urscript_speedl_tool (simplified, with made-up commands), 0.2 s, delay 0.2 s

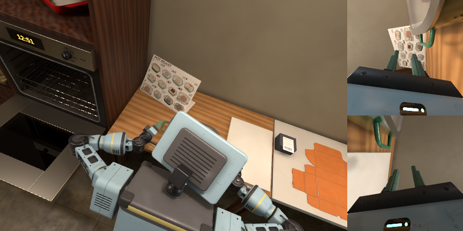R 520 1050 617, 14 9 99, -40 -91 14, 34. L 72 1053 779, 53 10 84, -39 91 14, 34. Base. Camera 2081, 12 77 63, 99 -15 0

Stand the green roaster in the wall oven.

right: speedl(in_tool([0.114, -0.077, 0.071, 0.00, 0.00, 0.00]), a=5)
right: rq_move(176)
left: speedl(in_tool([0.047, 0.101, 0.074, 0.00, 0.00, 0.00]), a=5)
left: rq_move(177)
set_base([0.000, 0.000, 0.00])
